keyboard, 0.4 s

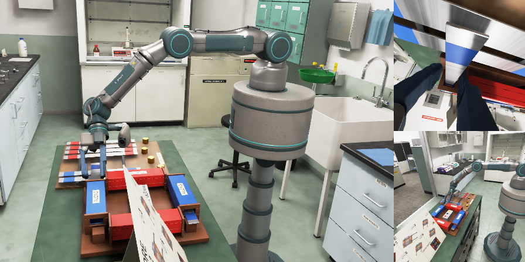R -285 554 1027, 21 67 -71, 96 -1 27, 37. Base. Camera 1492, 2 35 94, 100 -6 0

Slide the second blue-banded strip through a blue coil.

> a6 r17 w25 k1
